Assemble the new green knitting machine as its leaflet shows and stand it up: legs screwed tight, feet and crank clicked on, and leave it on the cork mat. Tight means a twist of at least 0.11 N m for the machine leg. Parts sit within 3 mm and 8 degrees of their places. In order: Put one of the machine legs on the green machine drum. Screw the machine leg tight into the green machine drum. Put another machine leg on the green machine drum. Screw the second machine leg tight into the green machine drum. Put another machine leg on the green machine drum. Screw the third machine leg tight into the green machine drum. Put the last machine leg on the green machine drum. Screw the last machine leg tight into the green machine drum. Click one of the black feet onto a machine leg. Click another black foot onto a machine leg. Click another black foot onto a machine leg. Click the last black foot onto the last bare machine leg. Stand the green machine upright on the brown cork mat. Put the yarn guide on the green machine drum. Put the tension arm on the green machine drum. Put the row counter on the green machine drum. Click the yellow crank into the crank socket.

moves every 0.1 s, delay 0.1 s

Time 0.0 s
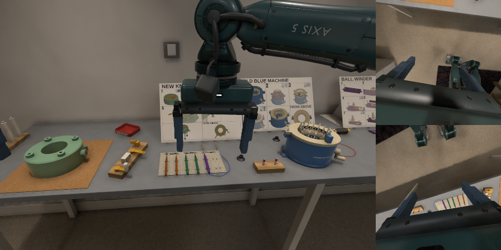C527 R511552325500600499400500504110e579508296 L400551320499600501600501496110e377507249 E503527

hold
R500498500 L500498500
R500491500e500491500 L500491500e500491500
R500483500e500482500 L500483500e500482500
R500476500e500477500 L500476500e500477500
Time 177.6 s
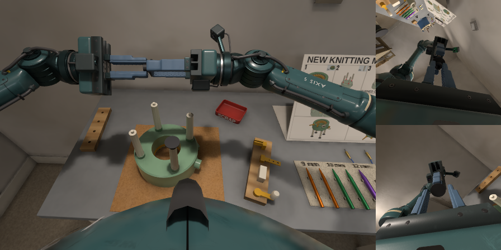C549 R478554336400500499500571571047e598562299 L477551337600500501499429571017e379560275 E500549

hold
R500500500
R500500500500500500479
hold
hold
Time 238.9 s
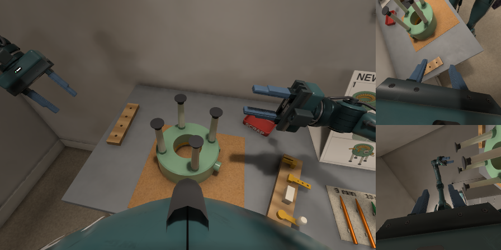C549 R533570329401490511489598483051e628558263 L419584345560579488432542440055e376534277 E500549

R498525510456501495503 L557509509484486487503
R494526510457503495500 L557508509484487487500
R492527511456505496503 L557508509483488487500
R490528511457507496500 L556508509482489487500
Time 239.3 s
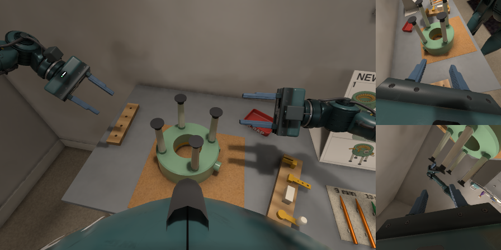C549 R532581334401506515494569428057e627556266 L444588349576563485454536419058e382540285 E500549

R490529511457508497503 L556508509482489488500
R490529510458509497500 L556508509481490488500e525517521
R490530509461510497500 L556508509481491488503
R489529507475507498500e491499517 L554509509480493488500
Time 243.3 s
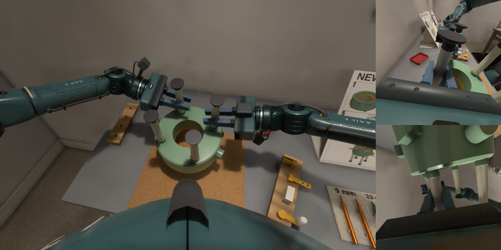C549 R511593339406522524481522404020e619558281 L500588351596523486480522405021e404557301 E500549

R498486493522498500500 L497478491520502490500
R497486492526497499500 L496478489523502489500e486505489
R496489490529497499500 L495480486526503489500
R496491489532496499500 L495482483529504488500
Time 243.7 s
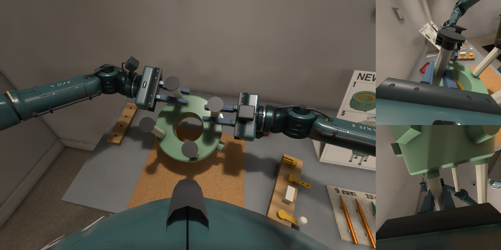C549 R510587336405515528483552416021e620562276 L499580348598516490483552417021e398558296 E500549

R496495487534495498500 L494487479532505487500
R496497486537494496500 L493490476534507487500
R495500485539494496500 L493494474536508488500
R495503485540493495500 L492498473538508488500
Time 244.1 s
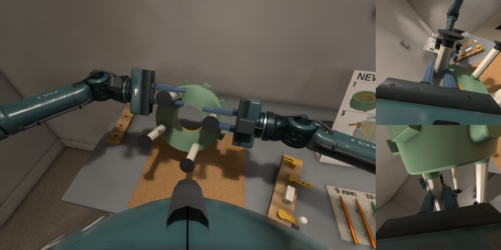C549 R508584331404505527491587451021e619571270 L496574340599505489490587452021e393564290 E500549

R495506486541493493500 L492503472540509489500
R495508487542492492500 L492507473540509490500
R495510488542492491500 L492512475541509491500
R495512489541492490500 L493516477541508492500e497509490
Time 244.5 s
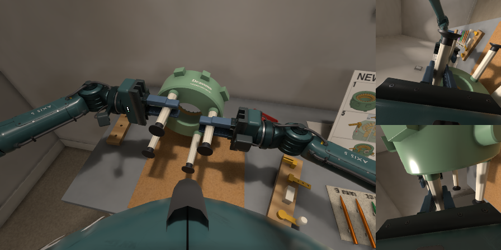C549 R506587325402500519502600508021e616580265 L493575329598500480502600508021e390571283 E500549

R496514491540493489500 L494519481540507494500e497507491
R496515493537493489500 L495521484538507496500
R497515496535494488500 L496523488536506497500
R498516499533495488500 L497524491534505497500
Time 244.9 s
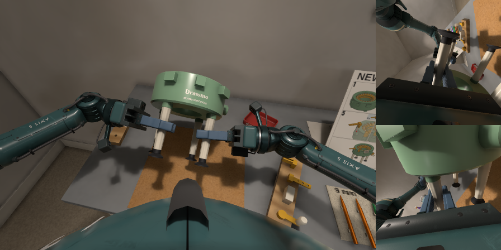C549 R505593322401506512512578561021e613585264 L490583321596506473512578561021e389576278 E500549

R498517500530496489500 L498525494531505498500
R499518502527497490500 L499525498528504499500
R499518503524497490500 L499526500525503500500
R499518504521498491500 L500525501523502500500
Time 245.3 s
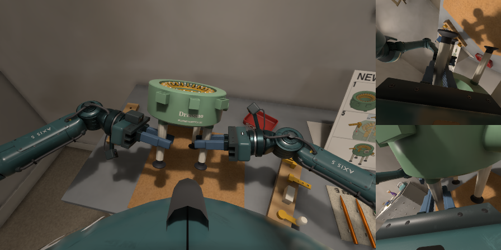C549 R504600322402516512518543588021e612586263 L489593318595515473518543588021e390580275 E500549

R499517503518498492500 L500523502519501500500
R500516503515499493500 L501521502516501501500
R500516503513499494500 L501521502514501501500
R500517503511500495500 L501520502511501501500
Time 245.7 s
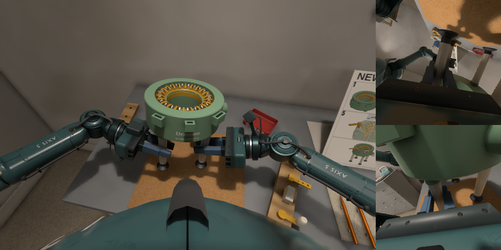C549 R504608323404522516519517597021e610588263 L488603319595521477520516597021e391583273 E500549

R499518502509500495500 L501521502510500501500
R500519502507500496500 L501521502508500501500
R500518501505500497500 L501520501505500501500
R499515501 L501516501
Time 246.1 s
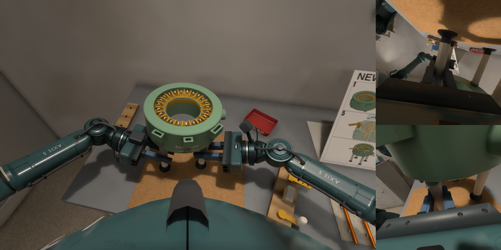C549 R504615324405525519520502598021e608592261 L488612320595524480520502598021e393586271 E500549

R499511500 L501512500
R499508500 L501509500
R500506500 L501506500
R500505500 L501505500
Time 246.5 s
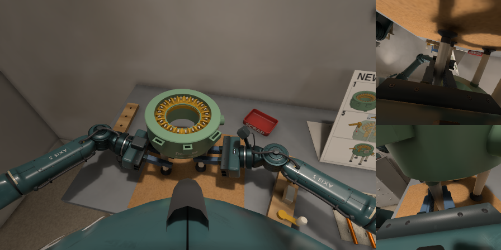C549 R504621325405525519520501598021e606594260 L488618320595524480520500598021e395588271 E500549

R499504500 L501504499
R499505500 L501505500
R500505500
hold
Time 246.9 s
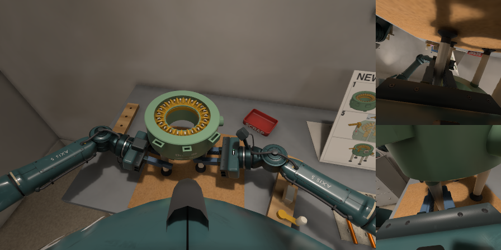C549 R504622325405526519520500598021e606594260 L488619321595524481520500598021e395589271 E500549

hold
R500502500 L501501500499500501500
R500501500500500500528 L500500500500500500528
R500500500
L499500500
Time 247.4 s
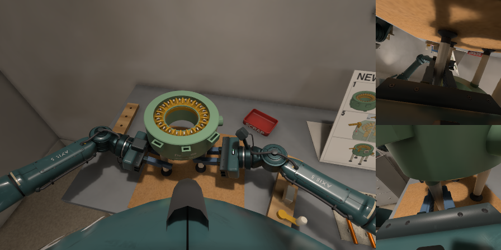C549 R504622325405526519519499598022e606594260 L488619321595523481520499598023e395589270 E500549

L499500500
hold
hold
R502499500 L498499500
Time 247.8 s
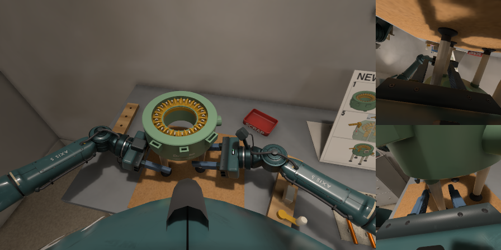C549 R504622325405526519520499598049e606594260 L488619321595524481520499598049e395589270 E500549

R514495497 L488496502
R528491494 L476493505
R536488492e524481485 L470492504e485487496
R537487492 L469493500
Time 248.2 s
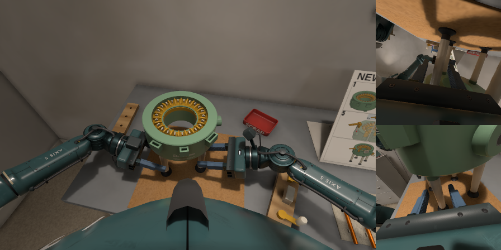C549 R510620324405526519520500598049e610591257 L483618321595524481520499598049e393587270 E500549

R532484493 L468495490
R524478493 L470498482
R516466494 L480499486
R510454495 L493500495
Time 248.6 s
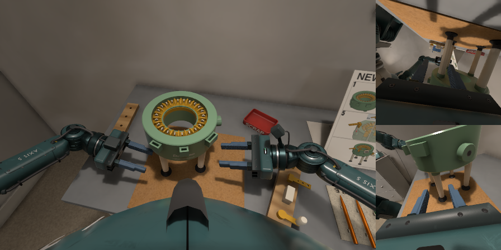C549 R524612321405526519520500598049e619583251 L470616318595524481520499598049e385582264 E500549

R505446495
R501444494
R499445495
R499452496
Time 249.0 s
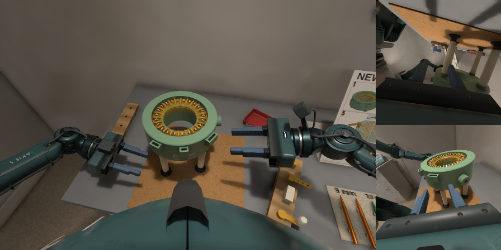C549 R526591318405526519520500598049e627570251 L468616316595524481520499598049e384581263 E500549

R500470497
hold
R500499500
hold
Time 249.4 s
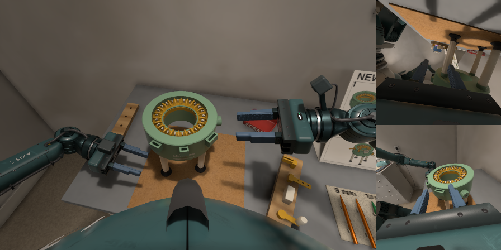C549 R526578317405526519520500598049e629563252 L468616316595524480520499598049e384581263 E500549

B499500500
B491502500
B477505500
B468507500
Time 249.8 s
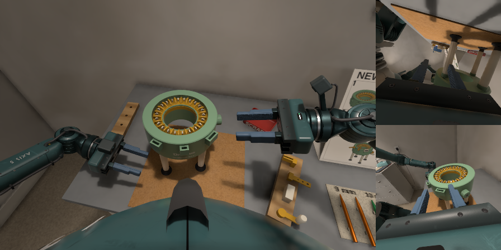C549 R526578317405526519520500598049e629563252 L468616316595524480520500598049e384581263 E500549

B470507500
B483504500
hold
hold
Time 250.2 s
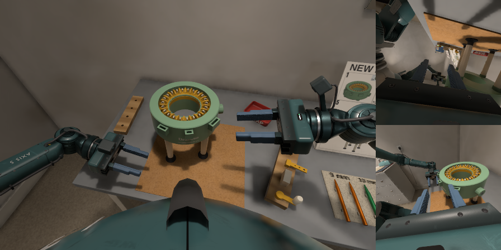C549 R526577317405526519520499598049e630563252 L468616317595524481520499598049e384581263 E500549

hold
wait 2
L500500500
hold
hold
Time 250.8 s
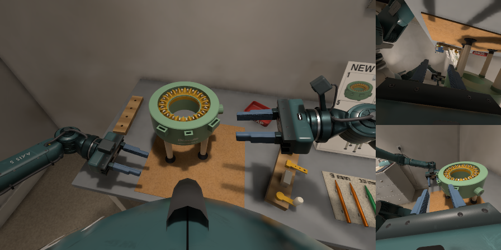C549 R526578317405526519520500598049e629563252 L468616316595524480520499598049e384581263 E500549

R519515507494501487500
R539529514488502475497
R550534518486504470500
R552535518486506468500
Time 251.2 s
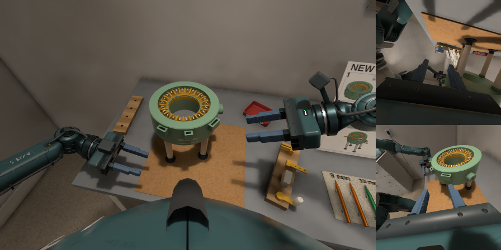C549 R537585321414549517522505597046e631558253 L468616316595524481520499598049e384581263 E500549

R552534517487507468500
R552533517488507468500
R552532517488507468500
R553531517489508467500
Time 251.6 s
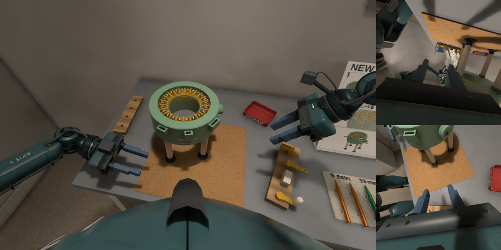C549 R559600328447584511535510593046e630556259 L468616316595524481520499598049e384581263 E500549

R553531516490508467500
R551531516491508468500
R538531512494506476500
R524530507497503484500
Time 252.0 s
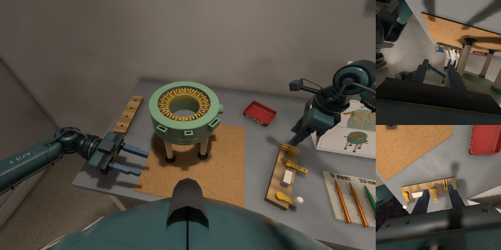C549 R580612335490599502549504587046e625560269 L468616316595524481520499598049e384581263 E500549

R511520503499501492500
R503508501
hold
hold
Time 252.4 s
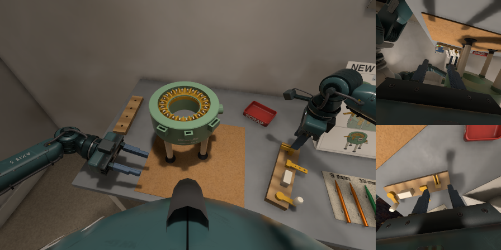C549 R585619336500600500551500586046e623562272 L468616316595524481520499598049e384581263 E500549

hold
hold
R501511498500500500488
R503522496500499500487
R504525496
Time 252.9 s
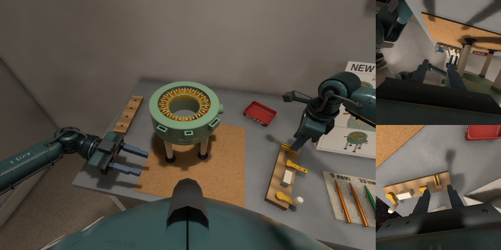C549 R585622336500600500550500586039e623563271 L468616316595524481520499598049e384581263 E500549

R502521498
R500517499
R500515500
R500509500
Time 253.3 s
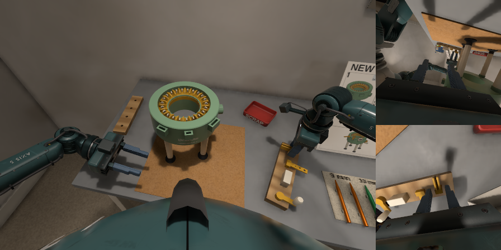C549 R586631335500600500550500587033e622565270 L468616316595524480520499598049e384581263 E500549

hold
hold
R500499500500500500476
hold
hold
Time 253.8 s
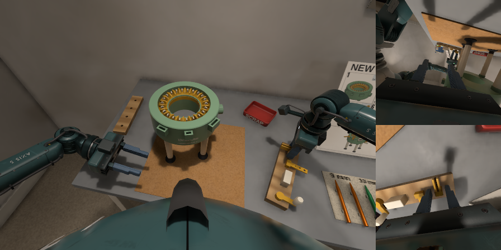C549 R586632335500600500550500587032e622566270 L468616316595524480520499598049e384581263 E500549

hold
hold
hold
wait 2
R498484498500501500500
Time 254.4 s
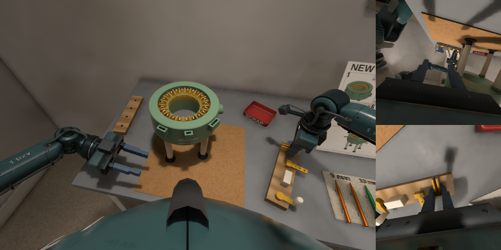C549 R586632335500600500550500587017e622566270 L468616316595524480520499598049e384581263 E500549

R494468496500502500500
R482460491500506500500
R471463485500511500500
R465463482500513500500
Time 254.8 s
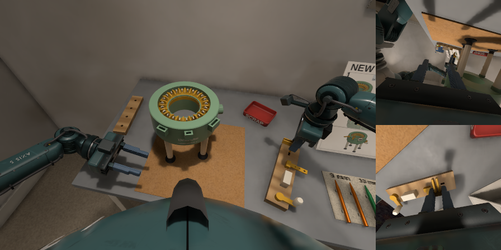C549 R581619332500600501555499583017e623563270 L468616316595524480520499598049e384581263 E500549

R464463482500514501500
R464463482500514501500
R464463481500513500500
R463463481500513500500e490489523
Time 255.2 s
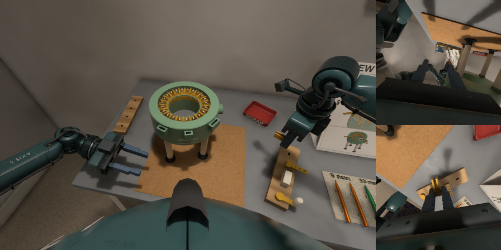C549 R566604324500600502571499571017e622562274 L468616316595524480520499598049e384581263 E500549

R463464483500514501500e491476526
R461466485500514501500e487472530
R460469488500513501500e482471532
R457473493500513501500e477468534
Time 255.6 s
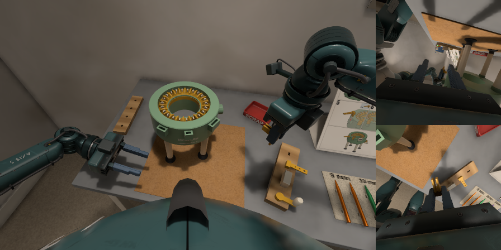C549 R550589317500600503583498555017e617554285 L468616316595524480520499598049e384581263 E500549

R454477498500514501500e470466535
R451482502500514501500e465468534
R449485506500514501500e458473533 Le500499500
R448487509500513501500e453483530
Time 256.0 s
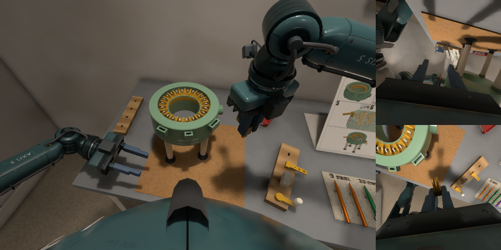C549 R530580317500600503593499538017e604541299 L468616316595524480520499598049e384581263 E500549

R447488510501513501500e452487526
R447489510501514501500
R452492509501513501500
R465504507501509501500
